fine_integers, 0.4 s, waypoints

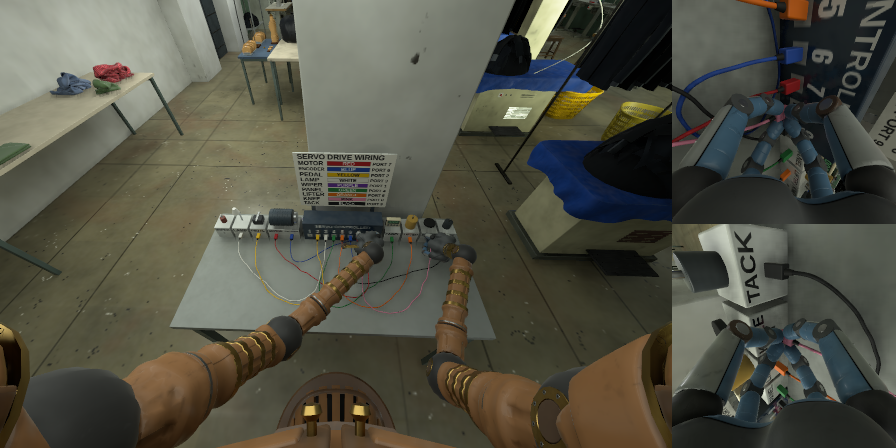R 759 -463 53, 70 2 -72, -50 74 -46, 12, tips 0 -14 174, 17 -5 176, -5 17 176, -12 0 173. L 770 -154 53, 70 -6 -71, 54 70 47, 12, tips 0 14 174, 18 4 176, -4 -17 175, -11 0 172. Base. Head 0 50. Camera 115 -4 973, 64 0 -77, 0 -100 0
75934,-46259,5336,-8763,22279,-3235,1175,0,-1413,17434,1661,-481,17596,-473,1722,17593,-1193,-19,17275,77000,-15445,5299,9465,21916,3105,1156,0,1434,17403,1833,423,17558,-409,-1682,17535,-1108,0,17237,0,0,0,-8,8719

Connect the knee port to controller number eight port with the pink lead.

76666,-46241,5355,-8759,22272,-3265,0,0,-1394,17421,843,-23,17188,34,808,17126,-1127,-27,17250,77826,-15440,5314,9461,21902,3093,0,0,1397,17372,957,18,17147,-15,-784,17140,-808,-3,17137,-14,3,-1,-3,8721
